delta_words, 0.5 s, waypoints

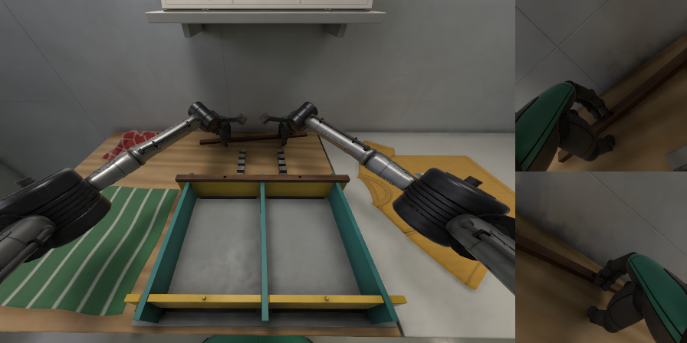R 101 398 577, -5 98 20, 2 -20 98, 32, tips 15 24 124, 24 71 125, 6 71 125, -10 40 66, -22 39 59. L -126 399 577, 3 98 19, -2 19 -98, 32, tips 15 -24 124, 23 -70 126, 7 -71 125, -10 -40 66, -21 -39 59. Base. Head 0 31. Camera 1199, 0 71 70, 100 0 0

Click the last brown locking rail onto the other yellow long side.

R up 4 away 38 open 1t500500500i500500500m500500500r500500500l500500500 L down 1 tipaway 0t500500500i501499500m499500500r500500499l500500500 B500500500 E500499
